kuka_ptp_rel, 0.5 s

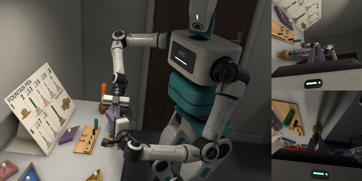R joints 85 37 -114 110 -126 25 -150, 469 8 61, 31 62 -72, -89 45 0, 15. L joints 25 18 -10 80 -71 81 12, 501 48 184, 5 -100 0, 0 0 100, 6. Torso joints 340. Camera 779 943 782, -36 -82 -45, -93 37 7

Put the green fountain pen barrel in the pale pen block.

R: PTP_REL {A1 -1.67, A2 -0.32, A3 0.19, A4 -1.02, A5 -1.61, A6 -0.43, A7 0.30}
R: GRIP(28.5)
L: GRIP(6.1)
